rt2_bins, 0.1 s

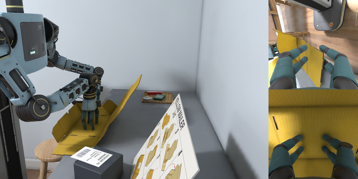R 307 81 17, 0 0 -100, 5 100 0, 51, tips 18 -35 130, 19 32 131, -19 32 131, -19 -35 130. L 252 356 18, -4 -73 -68, 4 68 -73, 30, tips 19 23 131, 19 -23 131, -19 -23 131, -19 23 131. Base. Camera 563 -949 501, -4 96 -28, 100 5 0

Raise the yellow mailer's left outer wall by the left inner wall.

0 128 128 128 128 128 128 122 128 128 128 128 128 128 128 128 128 128 128 128 135 126 136 128 128 128 187 128 128 128 128 128 128 128 128 128 128 128 128 128 128 128
